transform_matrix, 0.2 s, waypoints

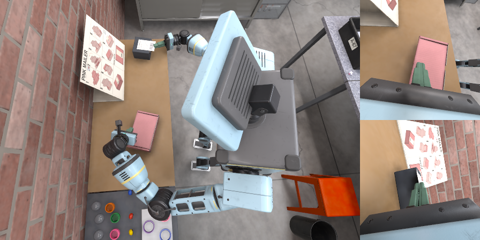R 511 -573 76, 88 47 -1, 1 1 100, 0. L 540 26 150, -5 -58 -81, -100 8 1, 0. Base. Camera 309 223 1092, -2 -29 -96, -99 -12 6
right matrix: -0.468 0.008 0.884 0.511 0.884 0.010 0.468 -0.573 -0.005 1.000 -0.012 0.076; gripper: 0.000
left matrix: -0.059 -0.997 -0.050 0.540 -0.812 0.077 -0.578 0.026 0.581 0.007 -0.814 0.150; gripper: 0.000
base: 0.000 0.000 0.000

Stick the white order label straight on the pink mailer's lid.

right matrix: -0.468 0.009 0.884 0.510 0.884 0.010 0.468 -0.573 -0.004 1.000 -0.013 0.091
left matrix: -0.059 -0.997 -0.051 0.540 -0.812 0.077 -0.578 0.026 0.581 0.007 -0.814 0.149
